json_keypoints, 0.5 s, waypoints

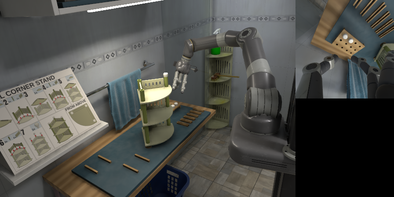R 577 -483 200, 37 15 -92, -38 92 0, 37, tips 0 -31 176, 30 123 159, 0 29 178, -30 124 157. Base. Camera 100 949 802, 40 -82 -42, -91 -40 -9
{"arm": {"points": [533.1, -501.7, 310.5, 588.3, -509.9, 200.4, 566.5, -457.0, 200.5], "thumb": [0.0, -31.4, 175.8], "index": [30.3, 122.7, 158.8], "middle": [0.0, 29.1, 177.9], "ring": [-30.3, 124.4, 157.1]}, "base": [0.0, 0.0, 0.000]}

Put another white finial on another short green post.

{"arm": {"points": [533.4, -508.7, 207.2, 592.0, -507.8, 98.6, 562.6, -458.4, 98.3], "thumb": [0.0, -32.0, 175.8], "index": [30.3, 125.2, 156.4], "middle": [0.0, 29.2, 177.8], "ring": [-30.3, 124.3, 157.2]}, "base": [0.0, -0.1, 0.000]}
